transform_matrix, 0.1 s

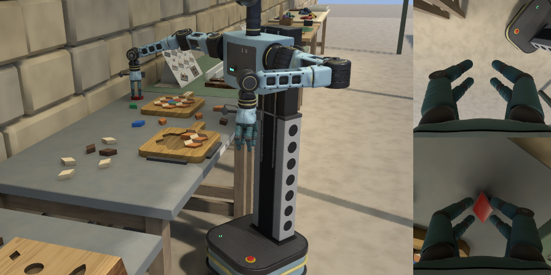R 271 -726 32, 0 0 -100, -43 -90 0, 28, tips 19 -22 131, 19 22 131, -19 22 131, -19 -22 131. L 394 388 116, 0 0 -100, -81 -59 0, 31, tips 18 24 131, 19 -24 131, -19 -24 131, -19 24 131. Base. Camera 1291 1486 672, -52 -78 -35, -83 56 -1
right matrix: 0.902 -0.431 -0.004 0.271 -0.431 -0.902 -0.001 -0.726 -0.003 0.003 -1.000 0.032; gripper: 0.028; thumb: 0.019 -0.022 0.131; index: 0.019 0.022 0.131; middle: -0.019 0.022 0.131; ring: -0.019 -0.022 0.131
left matrix: 0.588 -0.809 0.000 0.394 -0.809 -0.588 -0.003 0.388 0.002 0.001 -1.000 0.116; gripper: 0.031; thumb: 0.018 0.024 0.131; index: 0.019 -0.024 0.131; middle: -0.019 -0.024 0.131; ring: -0.019 0.024 0.131
base: 0.000 0.000 0.000

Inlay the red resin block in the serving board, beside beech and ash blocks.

right matrix: 0.904 -0.427 -0.004 0.270 -0.427 -0.904 -0.001 -0.726 -0.004 0.003 -1.000 0.031; gripper: 0.026; thumb: 0.019 -0.019 0.131; index: 0.019 0.019 0.131; middle: -0.019 0.020 0.131; ring: -0.019 -0.020 0.131
left matrix: 0.588 -0.809 0.000 0.394 -0.809 -0.588 -0.003 0.388 0.003 0.002 -1.000 0.116; thumb: 0.018 0.023 0.131
